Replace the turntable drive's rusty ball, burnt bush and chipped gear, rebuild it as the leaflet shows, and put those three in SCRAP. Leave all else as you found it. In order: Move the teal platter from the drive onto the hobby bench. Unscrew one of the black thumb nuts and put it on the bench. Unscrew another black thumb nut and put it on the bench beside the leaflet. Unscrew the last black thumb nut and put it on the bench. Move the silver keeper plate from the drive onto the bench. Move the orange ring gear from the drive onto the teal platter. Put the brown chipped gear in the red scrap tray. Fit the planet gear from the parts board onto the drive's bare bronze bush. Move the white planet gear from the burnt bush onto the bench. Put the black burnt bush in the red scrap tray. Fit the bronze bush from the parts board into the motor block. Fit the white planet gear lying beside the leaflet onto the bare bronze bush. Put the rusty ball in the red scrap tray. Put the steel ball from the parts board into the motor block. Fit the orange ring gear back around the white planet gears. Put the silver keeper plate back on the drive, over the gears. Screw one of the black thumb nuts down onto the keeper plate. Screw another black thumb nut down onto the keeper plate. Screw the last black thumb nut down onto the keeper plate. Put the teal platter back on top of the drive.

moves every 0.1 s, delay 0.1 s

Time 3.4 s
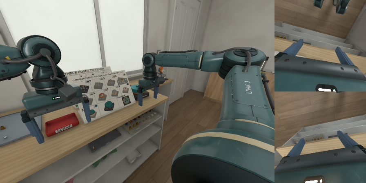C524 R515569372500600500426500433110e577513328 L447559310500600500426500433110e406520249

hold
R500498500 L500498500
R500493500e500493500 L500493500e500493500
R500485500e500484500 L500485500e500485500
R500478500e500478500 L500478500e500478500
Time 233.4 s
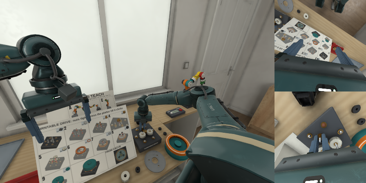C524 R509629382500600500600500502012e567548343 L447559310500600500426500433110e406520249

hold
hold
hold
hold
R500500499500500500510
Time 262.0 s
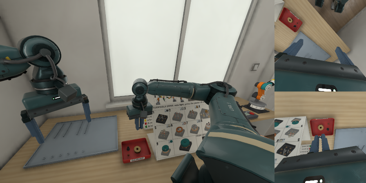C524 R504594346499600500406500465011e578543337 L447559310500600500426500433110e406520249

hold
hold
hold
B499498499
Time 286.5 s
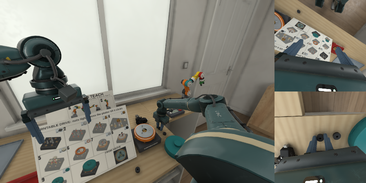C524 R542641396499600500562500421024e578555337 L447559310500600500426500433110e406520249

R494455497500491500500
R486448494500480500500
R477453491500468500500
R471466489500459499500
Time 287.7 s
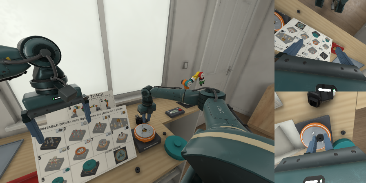C524 R512616384500600500582500557024e571551340 L447559310500600500426500433110e406520249

R490511496500485500500
R496505498
hold
hold
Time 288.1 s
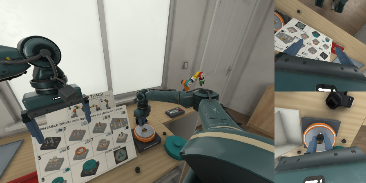C524 R508619383500600500570500571024e570552341 L447559310500600500426500433110e406520249

R500500500
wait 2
R500502500
R500504501
R501506501
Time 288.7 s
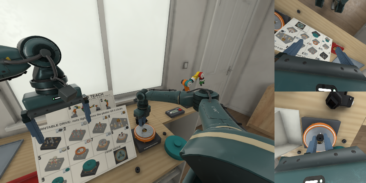C524 R508620383500600500570500571024e569552341 L447559310500600500426500433110e406520249

R501506501
R500505500
R500505500
R500505500
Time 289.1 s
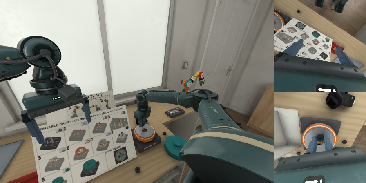C524 R508622383500600500570500571024e569553341 L447559310500600500426500433110e406520249

R500505501
R500505500
R500505500
R500506501
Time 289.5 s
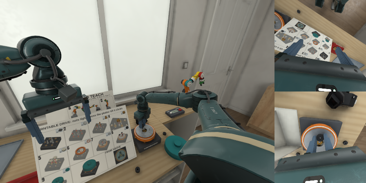C524 R508624383500600500570500571024e569553342 L447559310500600500426500433110e406520249

R500508501
R500501501
hold
hold
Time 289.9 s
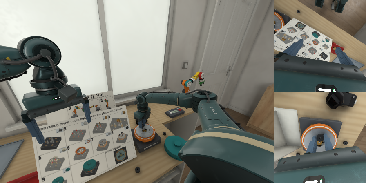C524 R508624383500600500570500571024e569553342 L447559310500600500426500433110e406521249

hold
hold
hold
R500501500500524500500
R500501500500548500500
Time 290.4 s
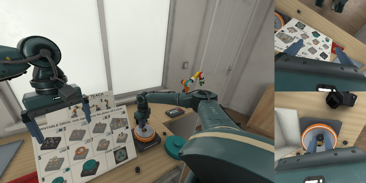C524 R508624383500600500570500571024e569553341 L447559310500600500426500433110e406520249

R500501500500559500500
R500501500500560500500
R500501500500560500500e500499500
R500501500500561500500
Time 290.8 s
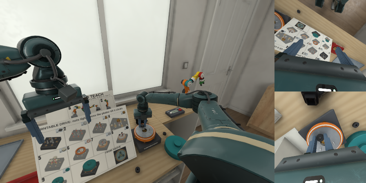C524 R508624383500600500600500493024e569554341 L447559310500600500426500433110e406520249

R500501500500561500500
R500501500500561500500
R500501500500561500500e500499500
R500501500500560500500
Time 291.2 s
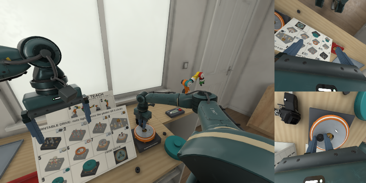C524 R508624383500600500567500426024e569554341 L448559310500600500426500433110e406521249

R501501500500560500500
R501501500500560500500
R501501499500561500500e501498500
R501501499500561500500
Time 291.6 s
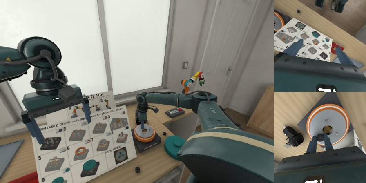C524 R508624383500600500477500403024e569554341 L447560310500600500426500433110e406521249

R501501499500561500500
R501501499500560500500
R501501499500560500500
R500501499500561500500e500500500
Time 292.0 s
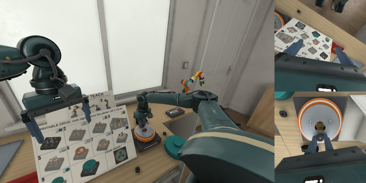C524 R508624383500600500416500445024e569554341 L447559310500600500426500433110e406520249

R500501499499561500500
R500501499499557500500
R500501499499537500500
hold
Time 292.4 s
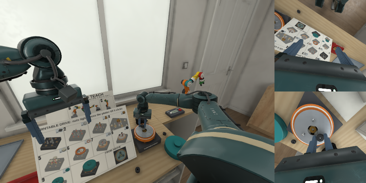C524 R508624383500600500406500534024e569555341 L448559310500600500426500433110e406521249

R500501499500502500500
hold
hold
R500500500500500500500
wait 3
R500500499500476500512
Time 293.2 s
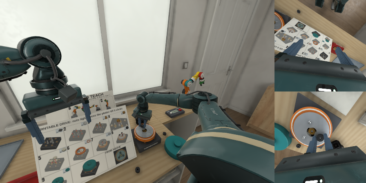C524 R508624383500600500408500539024e569555341 L447559310500600500426500433110e406521249

R500500499500451500500
R500500499500440500500
R500500500500439500500
R500500501500439500500e500498500
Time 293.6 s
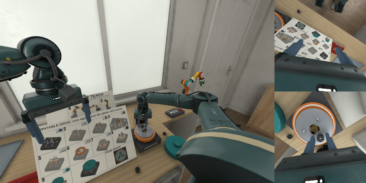C524 R508624382500600500401500486036e570555341 L447559310500600500426500433110e406521249

R500500501500439500500
R500500500500439500500
R500500499500439500500
R500500500500439500500
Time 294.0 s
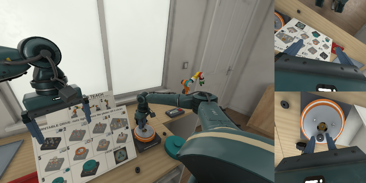C524 R509624383500600500457500410036e570555341 L447560310500600500426500433110e406521249

R500500500500439500500e499496501
R500500500500439500500
R499499500501439500500
R500500500501439500500
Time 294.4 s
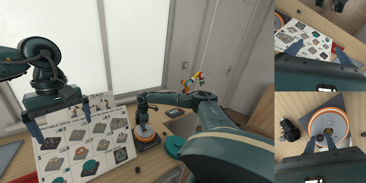C524 R508624383500600499531500405036e569554341 L447559310500600500426500433110e406521249

R501501500500439500500
R501500500500439500500
R500500500500439500500
R500500500500439500500e499496501
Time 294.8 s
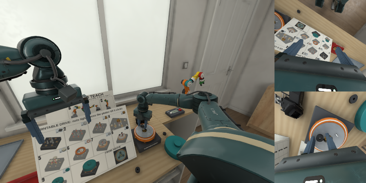C524 R508624382500600500597500474036e570555341 L447559310500600500426500433110e406520249

R500500500500439500500
R499500501500440500500
R500500500500443500484
R500500500500463500500
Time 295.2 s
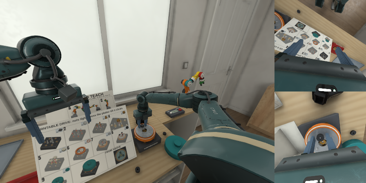C524 R508624383500600500583500556035e569554341 L447559310500600500426500433110e406520249

hold
R500500500500498500500
R500500500500504500500
R500501500500524500494
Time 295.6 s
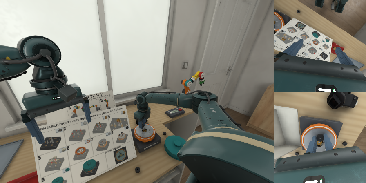C524 R508624383500600500568500573024e569554341 L447559310500600500426500433110e406520249

R500501500500546500500
R500501500500559500500e500498500
R500501500500561500500
R500501500500561500500
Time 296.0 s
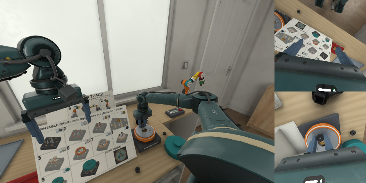C524 R508624383500600500596500528024e569554341 L448559310500600500426500433110e406520249

R500501500500561500500
R500501500500561500500
R500501500500561500500
R501501500500561500500e499498501
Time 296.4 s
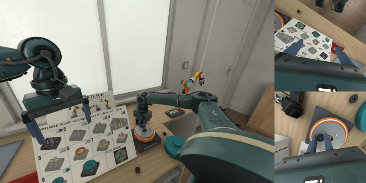C524 R508624383500600500583500444024e569555341 L447560310500600500426500433110e406521249

R501501500500561500500
R501501500500561500500
R501501499500558500500
R501501499499545500500
